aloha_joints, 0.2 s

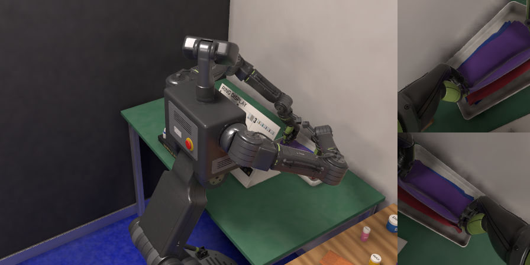R joints 68 29 -87 81 -121 63 -123, 539 -99 57, -30 9 -95, 95 6 -29, 0, tips 16 40 124, 21 54 124, 5 49 121, -12 55 122, -27 57 109. L joints 90 19 -124 76 77 -48 64, 550 105 53, -30 4 -95, -95 5 30, 0, tips 15 -39 124, 22 -53 124, 4 -50 121, -13 -55 122, -27 -57 109. Torso joints 479. Base. Camera -700 -1121 1347, 43 68 -59, 85 -53 1
[1.577, 0.334, -2.160, 1.334, 1.348, -0.838, 1.125, 0.00, 0.015, -0.039, 0.124, 0.022, -0.053, 0.124, 0.004, -0.050, 0.121, -0.013, -0.055, 0.122, -0.027, -0.057, 0.109, 1.194, 0.510, -1.522, 1.421, -2.113, 1.099, -2.146, 0.00, 0.016, 0.040, 0.124, 0.021, 0.054, 0.124, 0.005, 0.049, 0.121, -0.012, 0.055, 0.122, -0.027, 0.057, 0.109, 0.479, 0.000, 0.000, 0.000]

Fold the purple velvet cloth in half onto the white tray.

[1.562, 0.334, -2.159, 1.329, 1.358, -0.840, 1.114, 0.00, 0.016, -0.045, 0.123, 0.020, -0.048, 0.122, 0.004, -0.049, 0.120, -0.013, -0.055, 0.122, -0.027, -0.057, 0.109, 1.182, 0.508, -1.528, 1.419, -2.105, 1.102, -2.146, 0.00, 0.017, 0.045, 0.122, 0.020, 0.047, 0.121, 0.004, 0.048, 0.120, -0.012, 0.055, 0.122, -0.027, 0.057, 0.109, 0.479, 0.000, 0.000, 0.000]
